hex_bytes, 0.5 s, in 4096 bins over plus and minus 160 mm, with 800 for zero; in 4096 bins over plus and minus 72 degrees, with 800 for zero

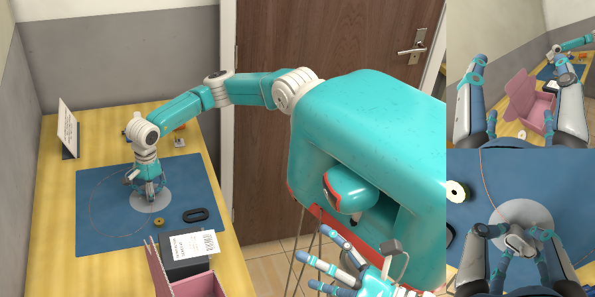R -212 970 1012, -1 100 0, -23 0 97, 50, tips 0 -31 122, 16 0 123, 0 32 123, -15 0 123. L 134 614 461, -86 7 51, 44 -42 80, 126, tips 0 73 123, 73 0 123, 0 -73 123, -73 0 123. Base. Camera 996, 0 62 78, 100 0 0

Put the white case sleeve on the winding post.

80080081D8008008009358007778208C88008588008C082B743800846800800800800800800000800800800800800800800800800800800800800800800
